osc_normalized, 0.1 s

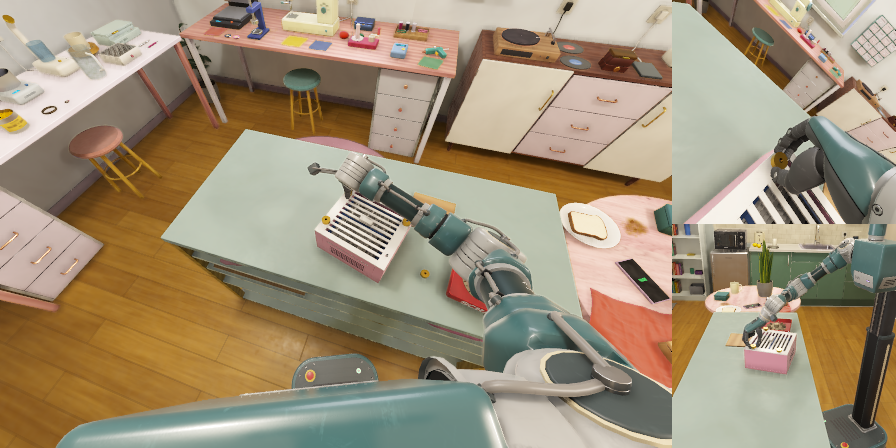R 620 -92 132, 1 2 -100, 97 -24 0, 18, tips 16 28 124, 25 60 126, 6 61 125, -10 42 56, -22 42 51. Base. Head -5 58. Camera 123 -8 738, 53 -4 -85, -9 -100 0

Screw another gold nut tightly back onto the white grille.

[0.000, -0.004, 0.000, 0.008, 0.005, -0.300, 0.94, 0.000, 0.000, 0.000, 0.000, 0.000, 0.000, 0.000, 0.000, 0.000, 0.000, 0.000, 0.000, 0.000, 0.000, 0.000, 0.000, 0.000, 0.000, 0.000, 0.000]
